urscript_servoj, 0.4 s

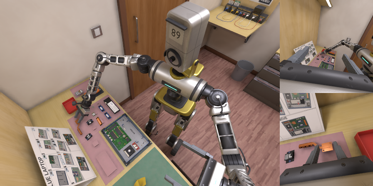R joints 78 74 -121 84 6 -16 -80, 508 -515 42, 72 -15 -67, -20 -98 0, 46. L joints 62 40 -8 85 -54 89 -38, 453 205 530, 5 -100 -7, -100 -4 -3, 110. Torso joints 458. Base. Camera 596 182 1020, -46 -38 -80, -61 79 -3
servoj([1.3581, 1.2863, -2.1144, 1.4598, 0.1123, -0.2802, -1.3986]) # right
rq_move(149) # right
servoj([1.0880, 0.7038, -0.1322, 1.4910, -0.9361, 1.5523, -0.6592]) # left
rq_move(0) # left
set_torso([0.458])
set_base([0.000, 0.000, 0.0000])

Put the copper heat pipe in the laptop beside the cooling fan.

servoj([1.3137, 1.2820, -2.0771, 1.4607, 0.0640, -0.3038, -1.3569]) # right
set_base([0.000, 0.000, -0.0001])
